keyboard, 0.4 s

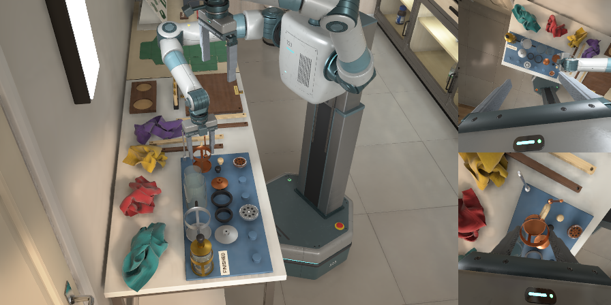R -123 1245 1388, 0 100 0, 93 0 37, 77. L -39 730 1196, 0 100 0, -56 0 83, 128. Base. Camera 1377, -1 67 74, 100 1 0

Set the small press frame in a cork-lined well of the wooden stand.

R> a19 r87 w33 e11 x8
